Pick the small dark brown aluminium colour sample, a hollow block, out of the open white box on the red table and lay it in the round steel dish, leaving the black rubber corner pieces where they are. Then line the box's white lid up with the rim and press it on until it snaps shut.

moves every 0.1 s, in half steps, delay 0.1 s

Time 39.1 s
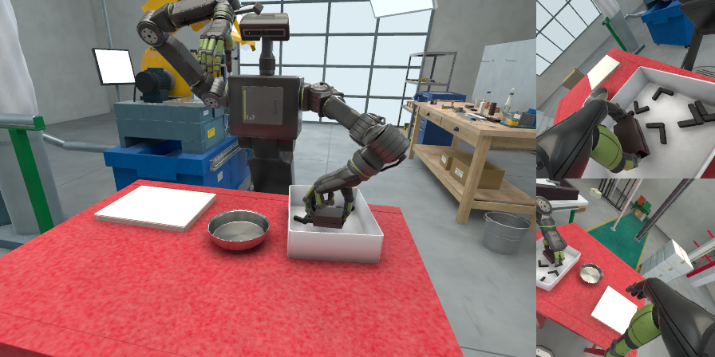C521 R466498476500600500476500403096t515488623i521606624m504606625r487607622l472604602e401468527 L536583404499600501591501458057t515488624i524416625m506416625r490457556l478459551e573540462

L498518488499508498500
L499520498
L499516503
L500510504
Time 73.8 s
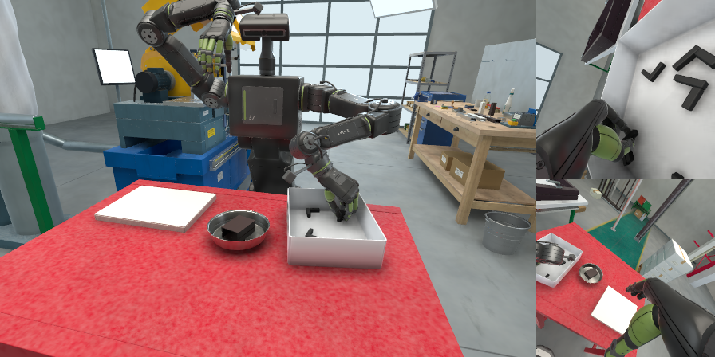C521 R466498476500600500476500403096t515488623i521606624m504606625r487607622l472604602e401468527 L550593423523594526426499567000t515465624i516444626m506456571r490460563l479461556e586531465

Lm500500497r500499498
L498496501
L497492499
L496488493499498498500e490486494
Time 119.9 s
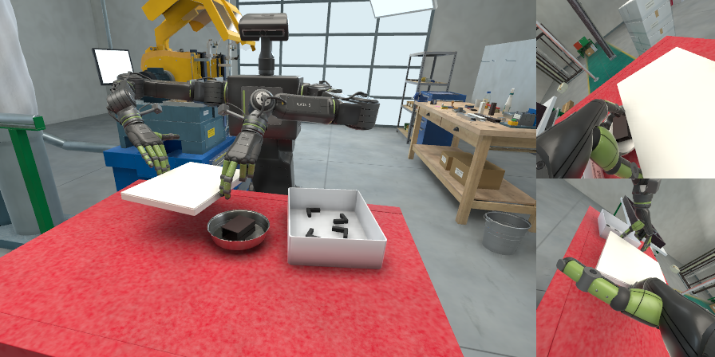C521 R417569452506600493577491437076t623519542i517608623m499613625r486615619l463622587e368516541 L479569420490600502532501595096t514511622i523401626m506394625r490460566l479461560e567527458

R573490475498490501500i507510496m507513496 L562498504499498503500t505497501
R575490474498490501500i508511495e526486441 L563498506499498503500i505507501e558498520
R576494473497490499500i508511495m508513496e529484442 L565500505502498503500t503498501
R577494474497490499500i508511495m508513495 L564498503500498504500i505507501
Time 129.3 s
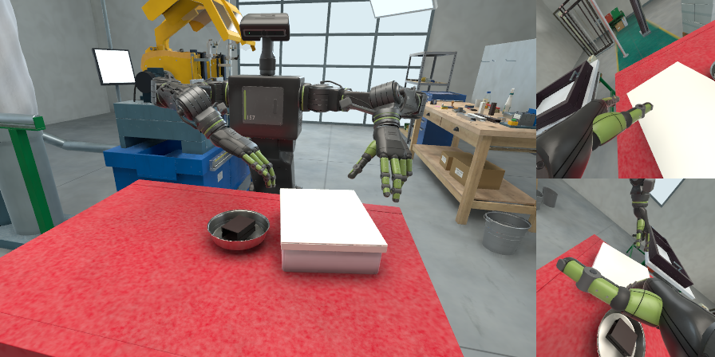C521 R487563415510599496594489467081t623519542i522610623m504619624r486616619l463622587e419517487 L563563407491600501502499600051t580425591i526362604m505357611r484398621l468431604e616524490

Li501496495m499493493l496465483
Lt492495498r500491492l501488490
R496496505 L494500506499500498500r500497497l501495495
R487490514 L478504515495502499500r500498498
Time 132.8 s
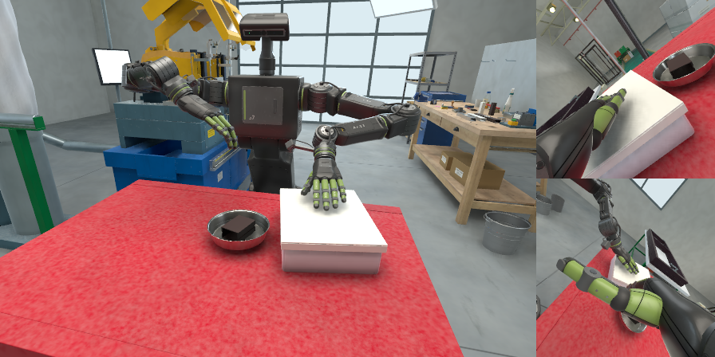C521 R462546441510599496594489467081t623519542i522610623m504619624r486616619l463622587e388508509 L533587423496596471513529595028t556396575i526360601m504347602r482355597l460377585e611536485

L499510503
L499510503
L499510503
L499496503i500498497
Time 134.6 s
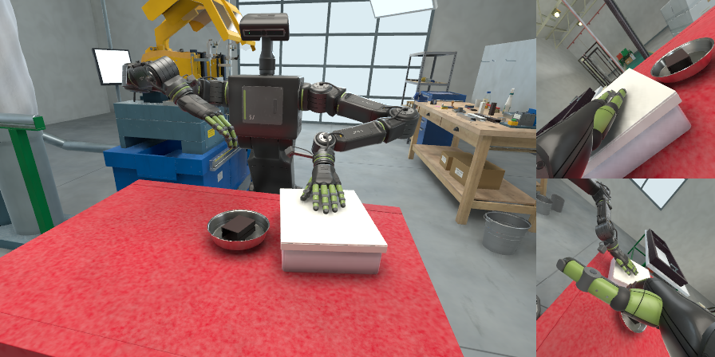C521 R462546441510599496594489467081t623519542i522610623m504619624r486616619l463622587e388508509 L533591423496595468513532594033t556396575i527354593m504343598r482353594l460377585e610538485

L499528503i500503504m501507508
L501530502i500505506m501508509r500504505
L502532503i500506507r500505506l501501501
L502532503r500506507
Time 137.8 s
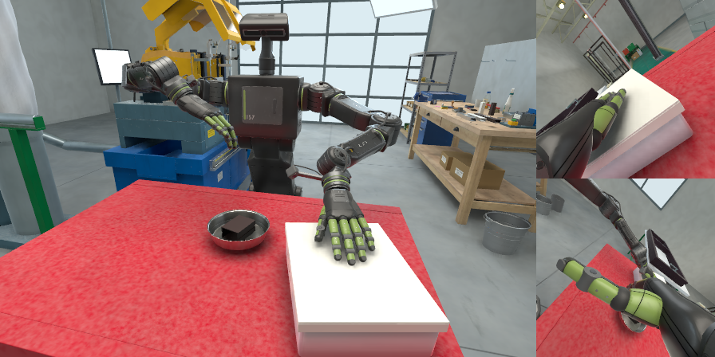C521 R461546441510599496594489467081t623519542i522610623m504619624r486616619l463622587e388508509 L533590375499595467505533594029t555396575i526357598m505347602r482356598l460378585e588541468

Li500501500
Li500499499
Li500501501
L502504503i500501501m499505506
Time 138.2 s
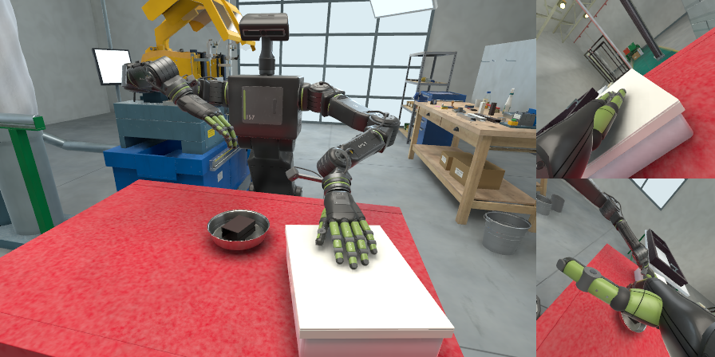C521 R461546441510599496594489467081t623519542i522610623m504619624r486616619l463622587e388508509 L533590373499594467505533594029t555396575i526356597m505347602r483356598l460378585e587541468

L502492503r499501501
L502476503i501500500
L502458503m499504504r500499500
L502442512m499500500r500499499
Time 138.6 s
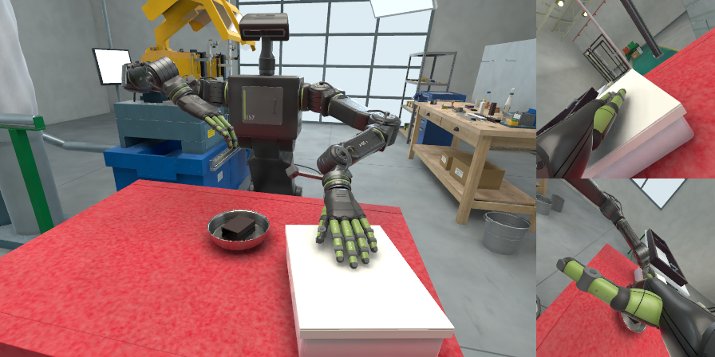C521 R461546441510599496594489467081t623519542i522610623m504619624r486616619l463622587e388508509 L533588373499595469505531595028t555396575i526357597m504350606r482357599l460378585e588540467

L502430529m500496496e518466503
L503430542m501496495
L505430553r501501500
L503430558r500497496
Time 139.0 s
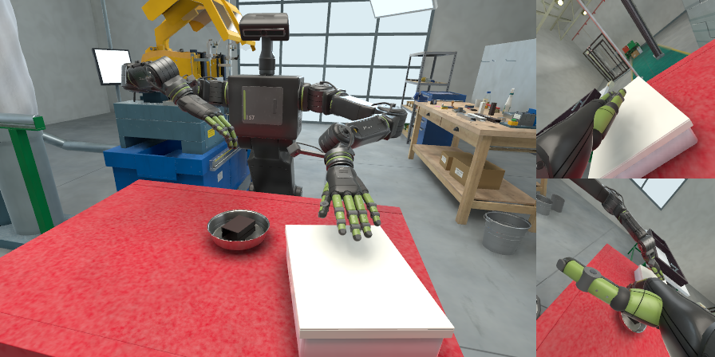C521 R462546441510599496594489467081t623519542i522610623m504619624r486616619l463622587e388508509 L534575378499595470504530595029t555396575i527357597m504348604r482358602l460378585e592534469

L504428560m500499499
L506436554
L503450542502500499500
L500468528
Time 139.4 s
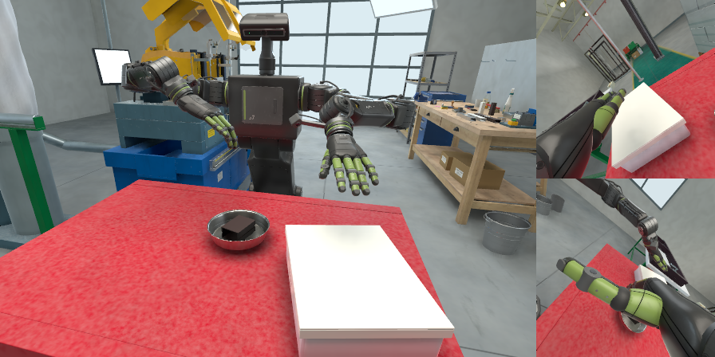C521 R462546441510599496594489467081t623519542i522610623m504619624r486616619l463622587e388508509 L535561390499595470504530595029t555396575i527357597m505347602r483358602l460378585e600529473

L501484513
hold
hold
hold
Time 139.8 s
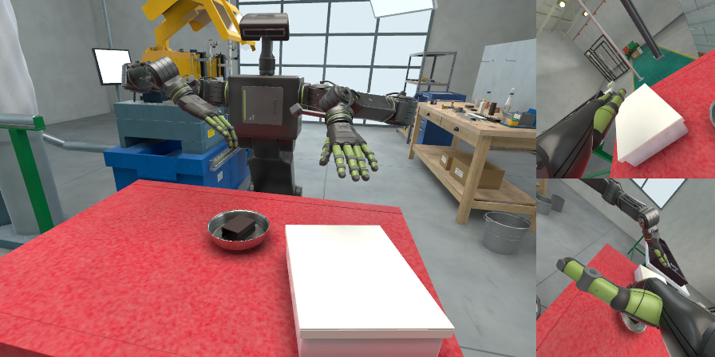C521 R462546441510599496594489467081t623519542i522610623m504619624r486616619l463622587e388508509 L536557393499596471504529595029t555396575i527357597m505347602r483358602l460378585e601527474

hold
hold
hold
hold
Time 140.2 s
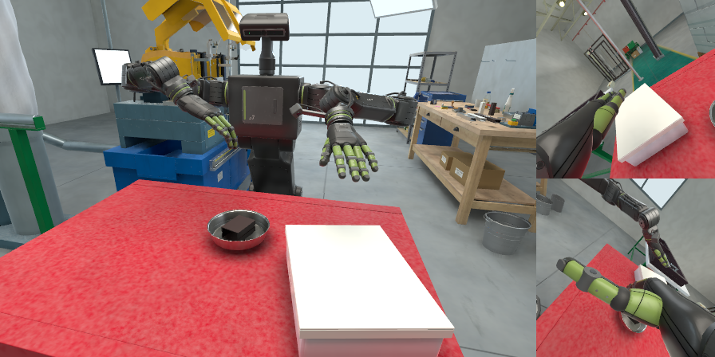C521 R462546441510599496594489467081t623519542i522610623m504619624r486616619l463622587e388508509 L536557393499596471504529596029t555396575i527357597m505347602r483358602l460378585e601527474

hold
hold
hold
hold
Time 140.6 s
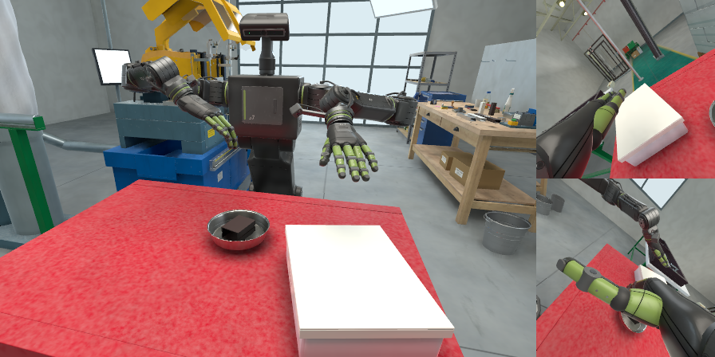C521 R462546441510599496594489467081t623519542i522610623m504619624r486616619l463622587e388508509 L536557393499596471504529596029t555396575i527357597m505347602r483358602l460378585e601527474

done
